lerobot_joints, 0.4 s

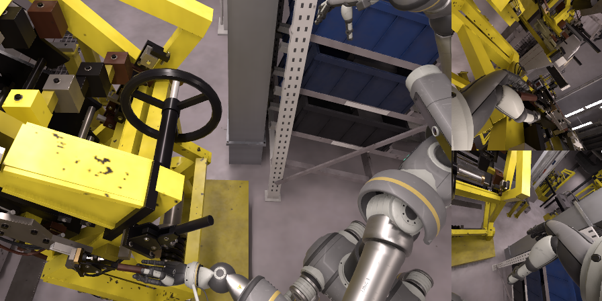R joints 142 10 -81 69 -80 106 -119, 431 30 1608, 0 0 -100, 100 0 0, 81, tips 13 -10 103, 18 89 104, 3 90 105, -11 90 102, -24 88 86. L joints -60 65 56 101 -9 -30 -85, 395 732 1253, 60 61 52, -46 -26 85, 48, tips 12 -9 105, 17 -69 105, 3 -71 105, -11 -70 102, -23 -72 92. Torso joints 366. Camera 8 786 2166, 46 -41 -79, -68 -73 -1
{"right_j1.pos": 142.1, "right_j2.pos": 10.3, "right_j3.pos": -81.4, "right_j4.pos": 68.6, "right_j5.pos": -79.9, "right_j6.pos": 105.7, "right_j7.pos": -119.2, "right_grip.pos": 100, "right_thumb_x.pos": 12.5, "right_thumb_y.pos": -10.3, "right_thumb_z.pos": 103.3, "right_index_x.pos": 17.8, "right_index_y.pos": 89.0, "right_index_z.pos": 104.3, "right_middle_x.pos": 3.3, "right_middle_y.pos": 89.6, "right_middle_z.pos": 105.3, "right_ring_x.pos": -10.6, "right_ring_y.pos": 89.9, "right_ring_z.pos": 102.2, "right_little_x.pos": -23.7, "right_little_y.pos": 87.8, "right_little_z.pos": 85.8, "left_j1.pos": -60.4, "left_j2.pos": 65.1, "left_j3.pos": 56.4, "left_j4.pos": 100.6, "left_j5.pos": -8.9, "left_j6.pos": -29.8, "left_j7.pos": -84.6, "left_grip.pos": 60, "left_thumb_x.pos": 12.3, "left_thumb_y.pos": -8.9, "left_thumb_z.pos": 104.8, "left_index_x.pos": 17.3, "left_index_y.pos": -69.2, "left_index_z.pos": 105.1, "left_middle_x.pos": 3.1, "left_middle_y.pos": -70.7, "left_middle_z.pos": 105.3, "left_ring_x.pos": -10.5, "left_ring_y.pos": -70.1, "left_ring_z.pos": 102.3, "left_little_x.pos": -23.3, "left_little_y.pos": -71.8, "left_little_z.pos": 92.0, "t1.pos": 366.0}

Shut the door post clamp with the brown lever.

{"right_j1.pos": 142.2, "right_j2.pos": 10.4, "right_j3.pos": -81.4, "right_j4.pos": 68.7, "right_j5.pos": -79.9, "right_j6.pos": 105.7, "right_j7.pos": -119.1, "right_grip.pos": 100, "right_thumb_x.pos": 12.5, "right_thumb_y.pos": -10.3, "right_thumb_z.pos": 103.3, "right_index_x.pos": 17.8, "right_index_y.pos": 89.0, "right_index_z.pos": 104.3, "right_middle_x.pos": 3.3, "right_middle_y.pos": 89.6, "right_middle_z.pos": 105.3, "right_ring_x.pos": -10.6, "right_ring_y.pos": 89.9, "right_ring_z.pos": 102.2, "right_little_x.pos": -23.7, "right_little_y.pos": 87.8, "right_little_z.pos": 85.8, "left_j1.pos": -60.0, "left_j2.pos": 63.6, "left_j3.pos": 60.8, "left_j4.pos": 103.4, "left_j5.pos": 1.7, "left_j6.pos": -31.2, "left_j7.pos": -96.2, "left_grip.pos": 59, "left_thumb_x.pos": 12.3, "left_thumb_y.pos": -8.9, "left_thumb_z.pos": 104.8, "left_index_x.pos": 17.3, "left_index_y.pos": -69.4, "left_index_z.pos": 105.1, "left_middle_x.pos": 3.8, "left_middle_y.pos": -69.2, "left_middle_z.pos": 105.6, "left_ring_x.pos": -10.5, "left_ring_y.pos": -70.5, "left_ring_z.pos": 102.3, "left_little_x.pos": -23.4, "left_little_y.pos": -71.5, "left_little_z.pos": 92.0, "t1.pos": 366.0}
